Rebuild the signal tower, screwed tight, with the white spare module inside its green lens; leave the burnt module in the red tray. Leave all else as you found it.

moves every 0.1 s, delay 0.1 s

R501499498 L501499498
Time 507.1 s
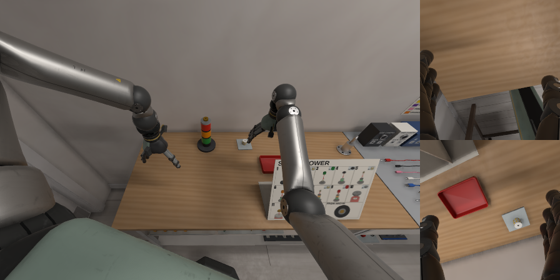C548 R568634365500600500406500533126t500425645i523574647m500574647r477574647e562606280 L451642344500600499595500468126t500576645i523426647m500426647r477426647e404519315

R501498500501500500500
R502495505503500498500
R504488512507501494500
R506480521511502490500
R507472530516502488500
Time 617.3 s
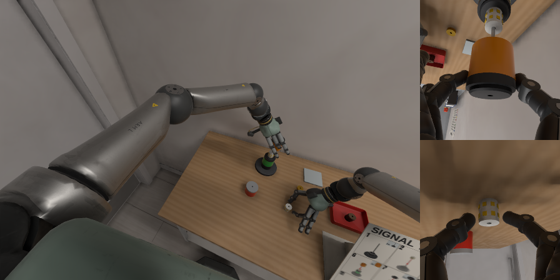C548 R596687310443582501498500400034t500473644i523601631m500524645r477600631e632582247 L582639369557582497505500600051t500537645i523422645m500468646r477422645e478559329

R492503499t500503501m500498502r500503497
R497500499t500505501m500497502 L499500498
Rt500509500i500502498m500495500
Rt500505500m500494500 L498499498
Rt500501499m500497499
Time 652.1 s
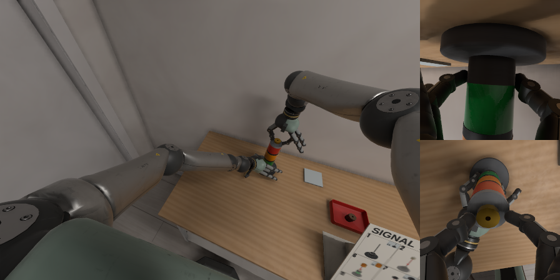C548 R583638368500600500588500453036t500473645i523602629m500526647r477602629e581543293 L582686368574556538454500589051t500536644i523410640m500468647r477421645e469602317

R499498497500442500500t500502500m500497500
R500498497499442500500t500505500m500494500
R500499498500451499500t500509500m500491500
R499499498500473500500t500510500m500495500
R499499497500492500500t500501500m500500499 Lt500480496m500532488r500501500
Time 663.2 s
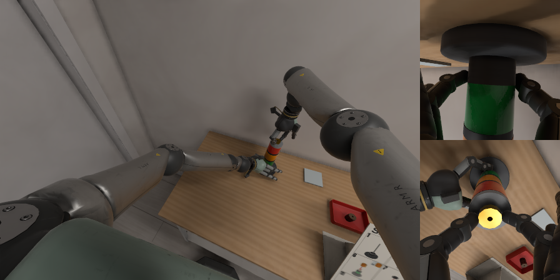C548 R583638369500600499587500549028t500477645i523583643m500522647r477580645e570555296 L582686368574556538454500589051t500537645i523410640m500468646r477422645e469602317

Rt500495500i500508495m500505500r500509495
Rt500494500i500512492r500514492
Rt500497500i500515489m500502500r500517489
R499498495500499500500i500512491r500513490
R499499495500483500500i500509493r500509493
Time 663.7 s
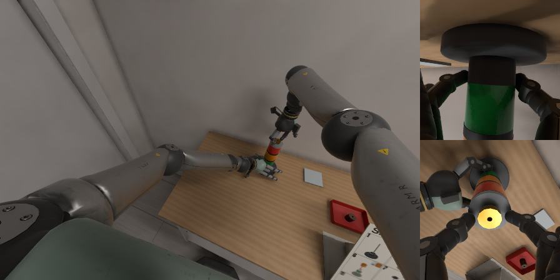C548 R583638369500600500587500549037t500472645i523593637m500526647r477593637e571556296 L582686368574556538454500589051t500537645i523410640m500468646r477422645e469602317

R499499496500461499500r500504497e517487497
R500499495500448499500r500504496e520483496
R500499494500446500500r500504497e513487497
R499499496500445500500i500501499
R499499497500445500500
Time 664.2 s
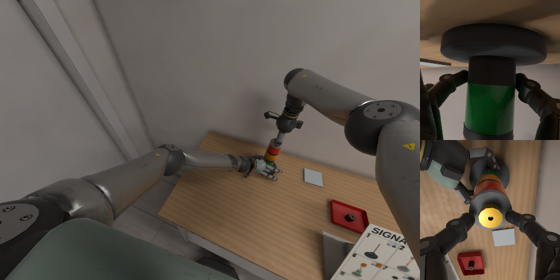C548 R582638369500600500534500594037t500472645i523602630m500526647r477601631e579549295 L582686368574556538454500589051t500537645i523410640m500468646r477422645e469602317

R499499497500445500500
R500499497500446499500e495500500
R500499497500446499500e494507502
R499499498500446499500e493508502
R499500497499445499500
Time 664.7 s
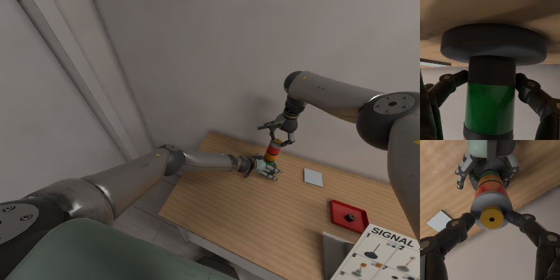C548 R583638368500600500436500577037t500472645i523602629m500526647r477602629e581545294 L582686368574556538454500589051t500537645i523410640m500468646r477422645e469602317

R499499497499446500500e494504503
R499498497500445500500e495507501
R500500497500445499500e496506502
R500500497500444499500e495505502
R499499497500444499500m500499500e495504501
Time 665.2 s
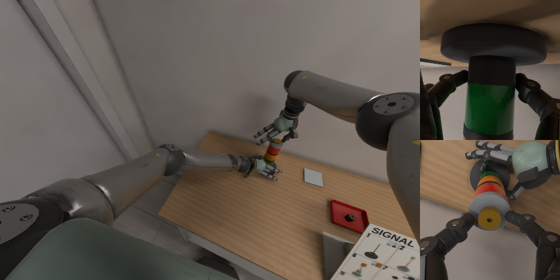C548 R583638368500600500401500483037t500472645i523602629m500526647r477602629e580545294 L582686368574556538454500589051t500537645i523410640m500468646r477422645e469602317

R499499497500446499500t500504500m500495500e495503501
R500499497499447499500t500507500m500492500e494503503
R500499497499462500500t500510500m500490500
R499499497500484500500t500507501m500494500
Rt500502500m500497499
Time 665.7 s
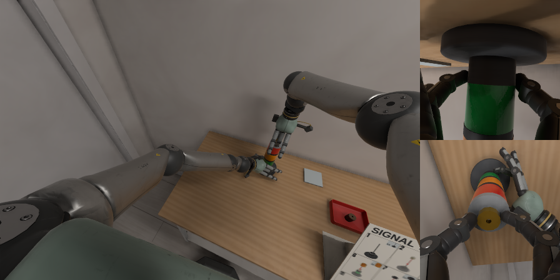C548 R583638368500600500457500410027t500476645i523602629m500520647r477602629e580544294 L582686368574556538454500589051t500537645i523410640m500468646r477422645e469602317

Rt500514494i500497503m500478490r500497503
Rt500526487i500494505m500462478r500494505 Lt500478495m500532489
R498499497500517500500t500533482i500494505m500455469 Lt500468490m500545479r500499500
R498499497500538501500t500532483i500494505m500456471r500494505 Lt500465488m500549476
R498499496500534501500i500494505m500455471r500494505 Lm500549475r500501500
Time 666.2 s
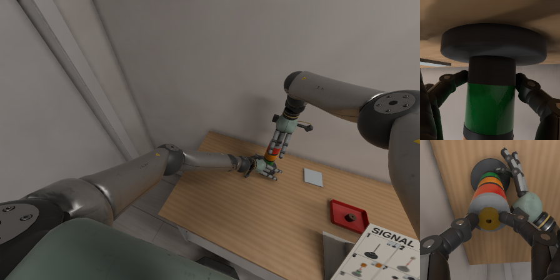C548 R583638368500600500451500413022t500478645i523598633m500518646r477598633e580545294 L582686368574556538454500589051t500537645i523410640m500468646r477422645e469602317

R498498496500515500500i500493505r500493505 Lt500465488
Ri500494504
hold
R498498496501501500500i500495503r500496503
R498499496501516500500i500495503r500495503
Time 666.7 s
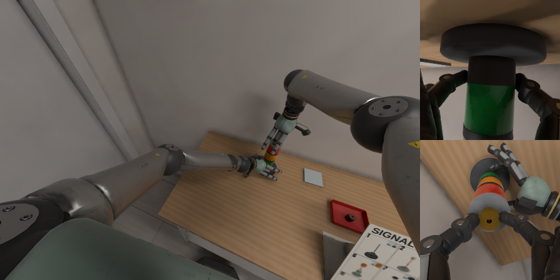C548 R582638368500600500427500432022t500478644i523589639m500518646r477590639e579547294 L582686368574556538454500589050t500536645i523410640m500468646r477423645e469602317

R499499497500536500500
R498498497500547500500i500496502r500499500e487511504
R499498497501549500500t500531484r500499500e495506501
R500499496501536500500i500497501r500498501e497504501
R500498496i500497501r500496502e495503500
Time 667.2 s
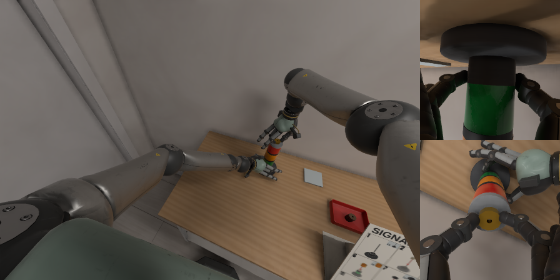C548 R582638368500600500401500489022t500479644i523583643m500518646r477585642e579550294 L582686368574556538454500589050t500536645i523410640m500468646r477423645e469602317

R500498496500503500500i500497501r500496502e495502501
Ri500496502
hold
Ri500498501r500498501
hold
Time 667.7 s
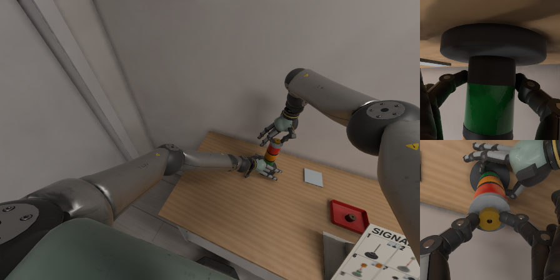C548 R582638368500600500400500502022t500479644i523578645m500518646r477581644e579549294 L582686368574556538454500589050t500536645i523410640m500468646r477423645e469602317

R500499496500507499500
R500499496500529500500e491507502
R500499496501549500500e494507502
R500499496500556500500e493504501
R501499496500558500500e493502501
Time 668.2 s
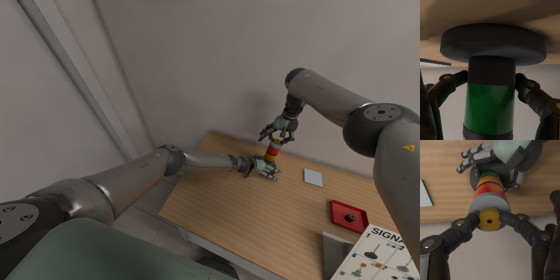C548 R582639368500600500414500551022t500479644i523577645m500518646r477579645e579551295 L582686368574556538454500589050t500536645i523410640m500468646r477423645e469603316

R501498496500557500500e494503502
R501499495500550500500e495503501
R501499494500529500500e495505501
hold
hold
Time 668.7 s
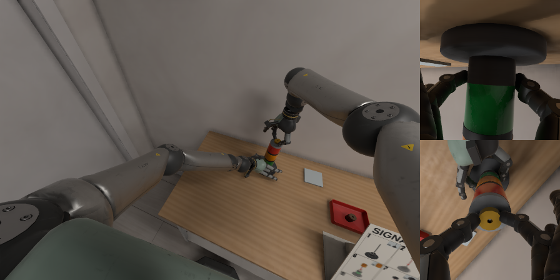C548 R582638369499600500476500597022t500479644i523577645m500519646r477579645e578550295 L582686368574556538454500589050t500536645i523410640m500468646r477423645e469602317

hold
R501498495500518499500e495500501
R501499495500536500500e495502501
R501499495500541500500e493504502
R501499496500543500500e492503502
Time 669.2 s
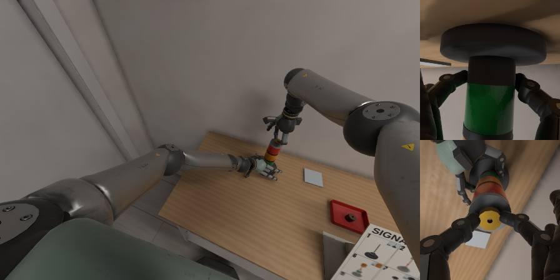C548 R582639369500600500510500600022t500479644i523577645m500518646r477579645e578550295 L582686368574556538454500589050t500536645i523410640m500468646r477423645e469602317

R501498496500542500500
R501498495500540500500e490508502
R501499495500525500500e494504500
R501498495500509500500e496502501
Re496503502
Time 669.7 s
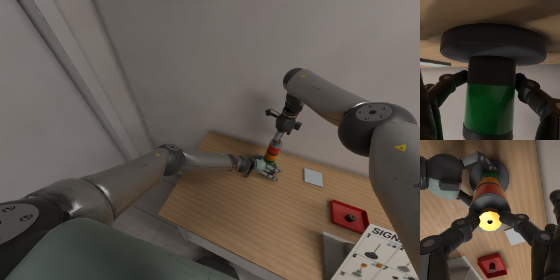C548 R582638369500600500565500576021t500479644i523577645m500518646r477579645e576551295 L582686368574556538455500589050t500536645i523410640m500468646r477423645e469602317

R501499494
Rt500524490m500464480r500499500 Lt500473492m500540484
R502499494500499500500t500508497m500486495 Lt500491498m500515497
R502499494500497500500t500499500m500500501r500501500 Lt500501500m500500501
R502499494500495500500m500501500r500501500
R501499494500495500500 Lt500501500m500500499
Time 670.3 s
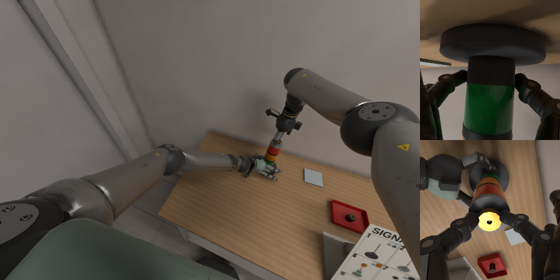C548 R582638369500600501564500577025t500477644i523577645m500519647r477579645e577550295 L582686368574556538454500589054t500538645i523410640m500466647r477423645e469602317

R501500495500496500500t500500499m500500499 Lm500501499
Rt500498499m500501499 Lt500503500i500499499m500498499r500498499
Rt500493500i500508496m500507499r500507496 Lt500507500i500495497m500493500r500491495
R499499496t500488500i500515492m500512499r500513492 Lt500511500m500488500r500486493
R499496496500497500500t500490501i500519488m500510500r500517489 L497498497t500510500i500489491r500482490
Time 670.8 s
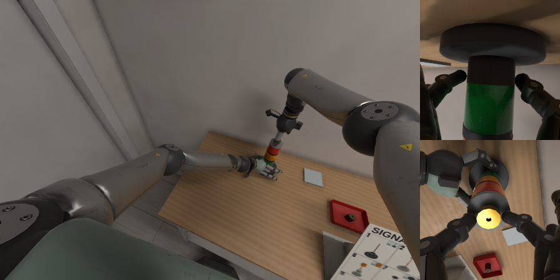C548 R583638369500600500561500579034t500473644i523581644m500524646r477583643e578550295 L582686368574556538454500589063t500542645i523410639m500461646r477418642e469602317

R499492496500493499500t500495501i500513491r500513491 L493496495t500505500i500491493
R498485495500486499500t500499501i500511492r500511492 L486494492i500493495r500490492
R498477493500478500500i500507494 L479492488r500494495
R498473486499472500500t500501500r500504496 L472489485i500495496
R497473477499467500500i500501499 L470485483i500496496
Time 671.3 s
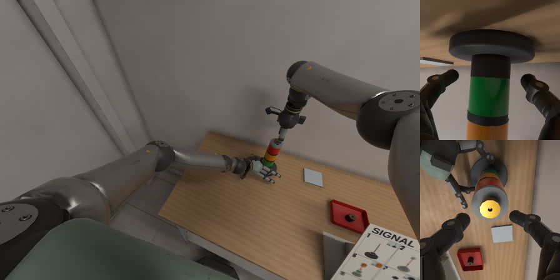C548 R582631368500600501537499593049t500466645i523601631m500532646r477602630e580544294 L575683364573556538454500589078t500548645i523401633m500453646r477401632e461601320

R496475468499465500500i500504496r500501499 L470482483i500497497r500498498
R496477464500465500500i500504496e531466479 L472481483i500498498
R496482468500471500500i500504496r500503498e521474483 L479485487i500496496r500499499
R497487476499478500500r500504497 L487490492i500496496r500497497
R498494488499488500500r500502498 L494496497r500497497
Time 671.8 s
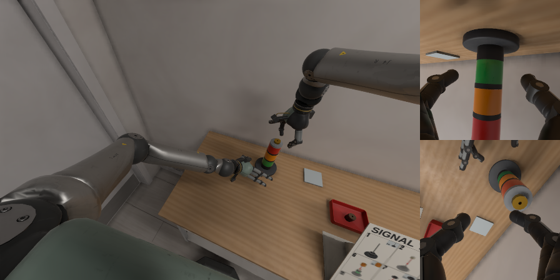C548 R580619353501600501477499597048t500466645i523599632m500532646r477601631e598526283 L560675357574556538454500589078t500548645i523400632m500453646r477400631e441596324

hold
Rr500501499 L500500500r500497497
hold
hold
hold
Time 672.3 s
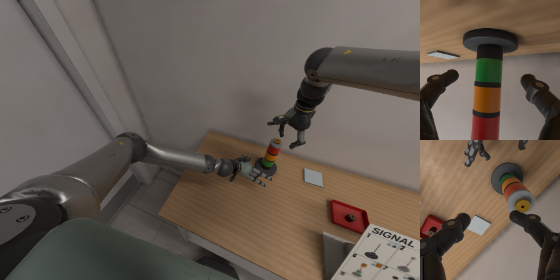C548 R580618351500600500471500596048t500466645i523599632m500532646r477601631e599524281 L560674356574556538454500589078t500548645i523401632m500453646r477400631e439596324

R499498498
hold
hold
hold
hold
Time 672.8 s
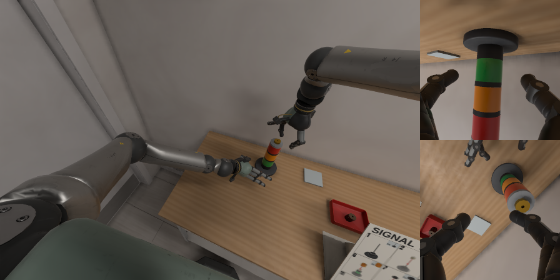C548 R580618351500600500471500596048t500466645i523599632m500532646r477601630e599524281 L560674357574556538454500589078t500548645i523401632m500453646r477400631e439596324

hold
hold
hold
hold
hold
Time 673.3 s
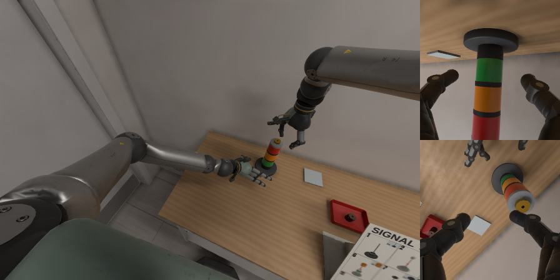C548 R580618351500600500471500596048t500466645i523599632m500532646r477601630e599524281 L560674356574556538454500589078t500548645i523401632m500453646r477400631e439596324

hold
hold
hold
hold
hold
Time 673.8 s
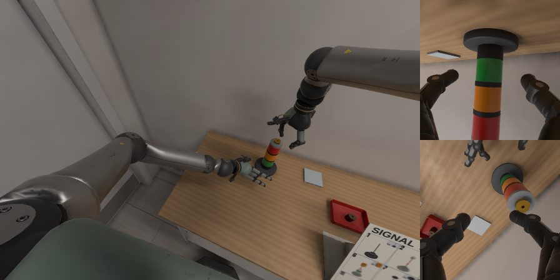C548 R580618351500600500471500596048t500466645i523599632m500532646r477601630e599524281 L560674356574556538454500589078t500548645i523401632m500453646r477400631e439596324

done
